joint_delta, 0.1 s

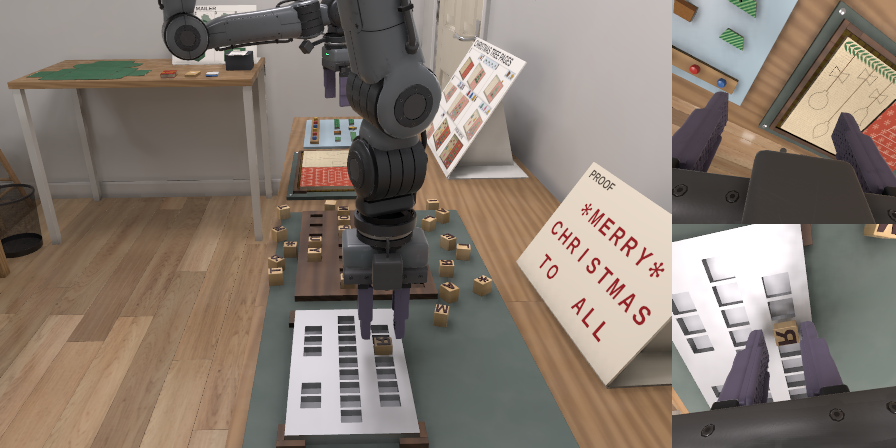R joints 41 88 -116 95 -15 -6 -157, 131 -577 59, 0 0 -100, 94 -35 0, 30. L joints -6 1 -2 107 3 -101 -1, 395 242 148, 0 0 -100, 0 -100 0, 94. Torso joints 695. Base. Camera -122 -1081 465, 32 84 -43, 93 -36 -1

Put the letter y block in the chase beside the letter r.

R505524515577477447509500 B500500500
